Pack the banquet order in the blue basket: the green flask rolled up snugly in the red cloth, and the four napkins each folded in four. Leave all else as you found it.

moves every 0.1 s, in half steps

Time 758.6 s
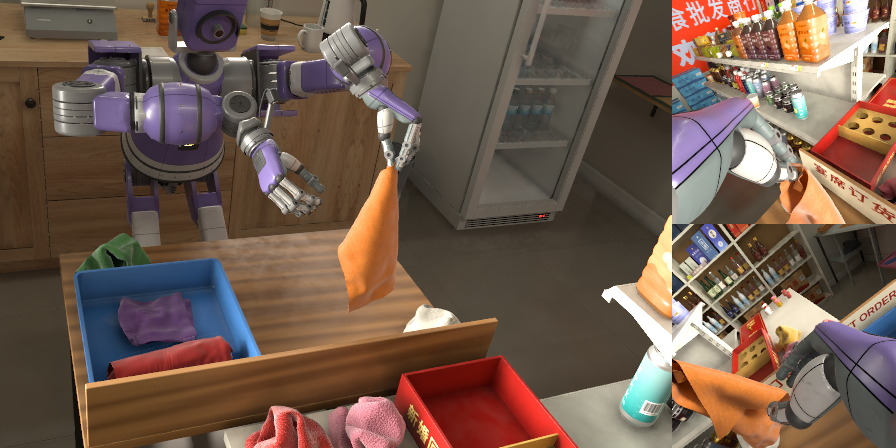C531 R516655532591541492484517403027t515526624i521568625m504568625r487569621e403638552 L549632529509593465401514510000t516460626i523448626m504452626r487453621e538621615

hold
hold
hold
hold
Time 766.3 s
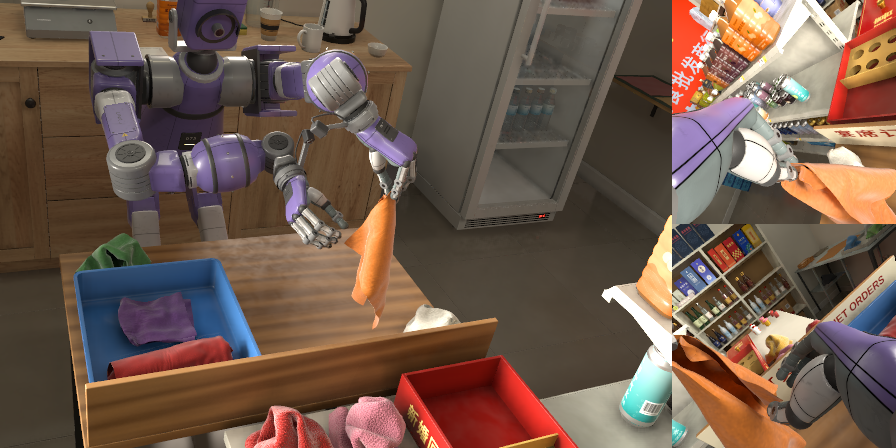C531 R530674535587537468463504407027t515526624i521568625m504568625r487569621e426669557 L550644526523595520410514540000t516460625i523448626m504452626r487453621e515624599

R522508496
R521508494
R519508493
R518508492
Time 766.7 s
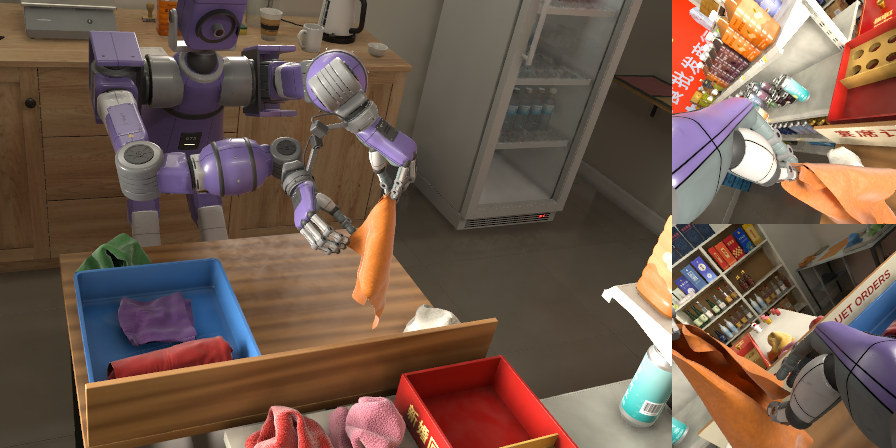C531 R535676533587537468464504407027t515526624i521568625m504568625r487569621e430670559 L550644526523595520410514540000t516460625i523448626m504452626r487453621e515624599

R518508492
R516508490
R514508491
R508504494
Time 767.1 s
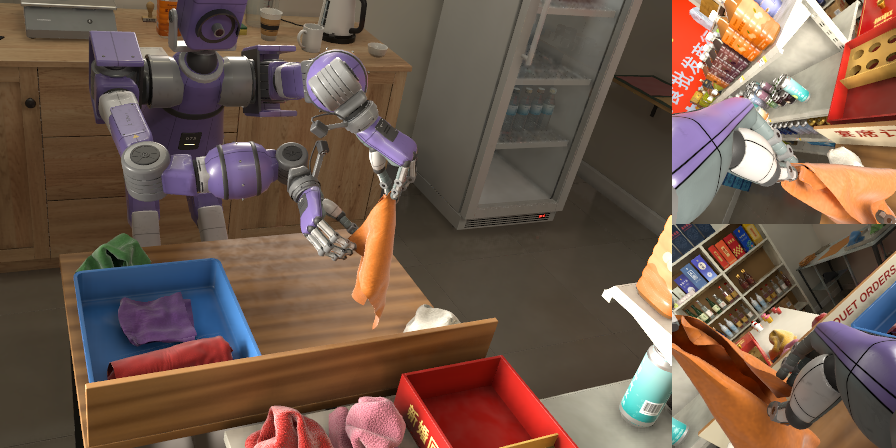C531 R538678531587537468464504407027t515526624i521568625m504568625r487569621e433671560 L550644526523595520410514540000t516460625i523448626m504452626r487453621e515624599

hold
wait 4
R498500499
hold
hold
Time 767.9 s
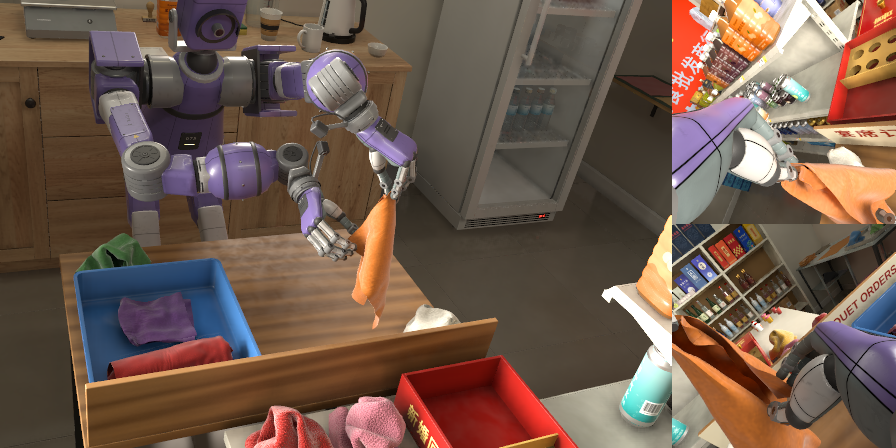C531 R538678531587537468464504407027t515526624i521568625m504568625r487569621e433671560 L550644526523595520410514540000t516460625i523448626m504452626r487453621e515624599

hold
Rt500504501i500496501m500495500r500495500
hold
Rt500504500i500495500m500495500r500495500
Rt500505500i500493500m500495500r500495500
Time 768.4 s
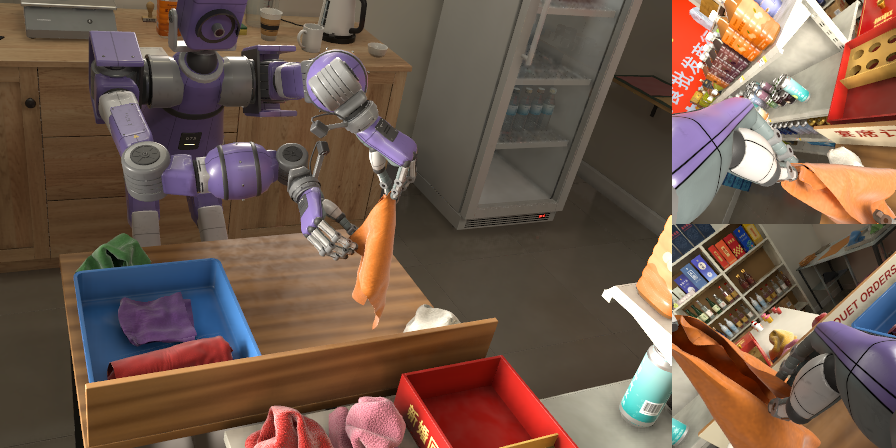C531 R538678531587537468464504407017t515530625i521563626m504562625r487563621e433671560 L550644526523595520410514540000t516460625i523448626m504452626r487453621e515624599

Rt500505500i500493500m500495500r500495500
Rt500505500i500493500m500494500r500495500
Rt500505500i500493500m500494500r500495500
Rt500505500i500493500m500494500r500495500
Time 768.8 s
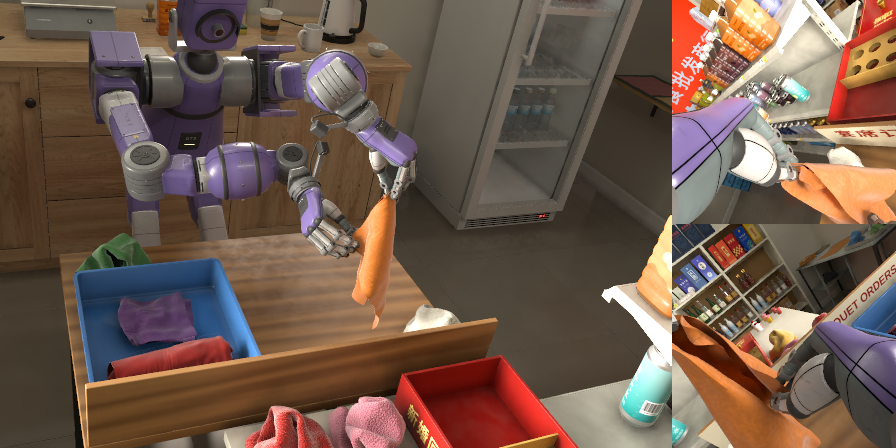C531 R538678531587537468464504407003t515536625i521555626m504555626r487557622e433671560 L550644526523595520410514540000t516460625i523448626m504452626r487453621e515624599

Rt500505500m500495500r500495500
Rt500506500i500495499m500495500r500495500
Rt500507499i500494498m500494499r500495500
Rt500507499r500495500
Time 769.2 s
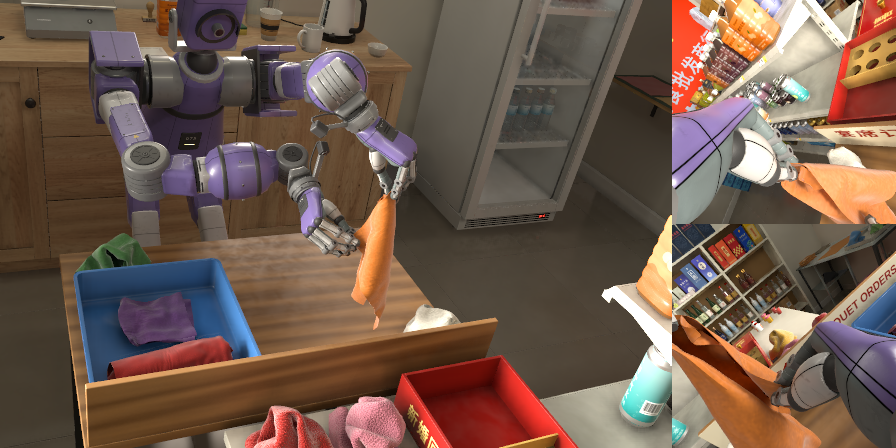C531 R538678531587537468464504407000t515539626i521551626m504549626r487550622e433671560 L550644526523595520410514540000t516460625i523448626m504452626r487453621e515624599

Rt500506499i500496499m500499499r500496500
Rt501512496i499493497m501497498
Rt502518493i498489496m501495498
Rt502521491i498487494m501494497
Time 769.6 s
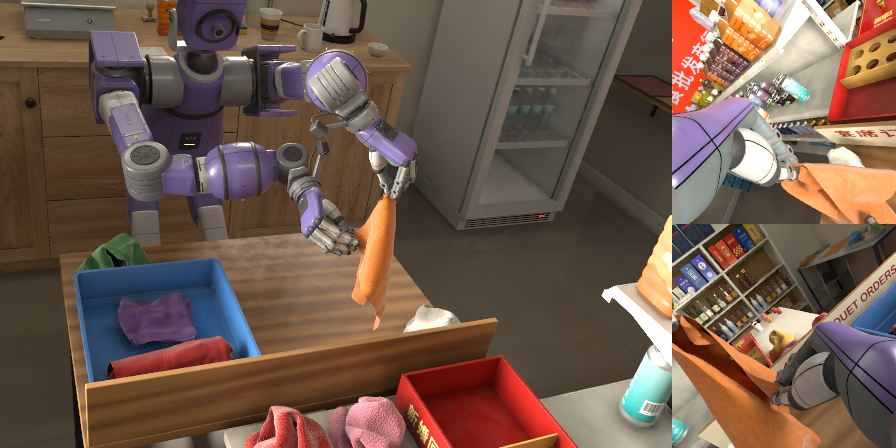C531 R538678531587537468464504407000t515540625i521551626m504548625r487547622e433671560 L550644526523595520410514540000t516460625i523448626m504452626r487453621e515624599

hold
Ri499487495
hold
hold
